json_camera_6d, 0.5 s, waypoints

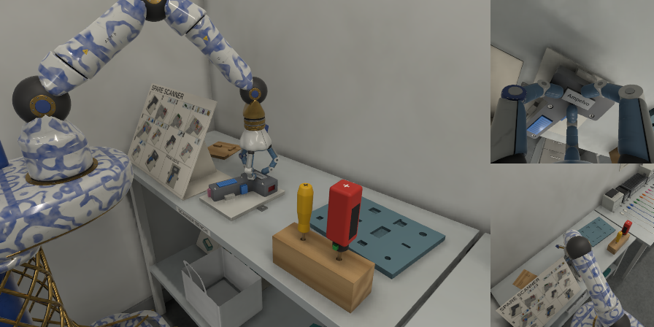R 33 34 1016, 4 90 42, 64 30 -71, 31, tips 0 -23 132, 21 11 132, -20 11 132. Base. Camera 1303, -5 -91 -42
{"arm": {"position": [0.033, 0.034, 1.016], "rotation": [0.768, -0.302, 0.565, 0.639, 0.301, -0.708], "gripper": 0.031, "thumb": [0.000, -0.023, 0.132], "index": [0.021, 0.011, 0.132], "middle": [-0.020, 0.011, 0.132]}, "base": [0.000, 0.000, 0.000]}

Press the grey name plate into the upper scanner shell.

{"arm": {"position": [0.039, 0.027, 1.004], "rotation": [0.768, -0.302, 0.565, 0.639, 0.301, -0.708], "gripper": 0.031, "thumb": [0.000, -0.023, 0.132], "index": [0.021, 0.012, 0.132], "middle": [-0.020, 0.012, 0.132]}, "base": [0.000, 0.000, 0.000]}
